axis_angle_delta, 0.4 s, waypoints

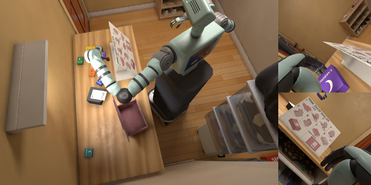R 329 -207 171, 17 31 -94, 46 82 35, 39, tips 13 14 104, 18 65 105, 3 65 105. L 333 483 351, 11 -6 -99, -84 53 -13, 50, tips 13 -7 104, 18 -70 105, 4 -70 105. Base. Camera -366 658 1300, 32 -21 -93, -60 -80 -2

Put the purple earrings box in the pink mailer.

right position: -0.1 0.0 0.0; rotation: -0.24 -0.85 -0.48 0.1; gripper: 3.8; thumb: 0.0 0.0 0.0; index: 0.0 0.0 0.0; middle: 0.0 0.0 0.0
left position: -16.3 2.8 -1.8; rotation: -0.03 0.07 1.00 7.9; gripper: 3.6; thumb: 0.0 -1.0 -0.1; index: 0.0 0.7 0.0; middle: 0.0 0.4 0.0
base: 0.0 0.0 0.0
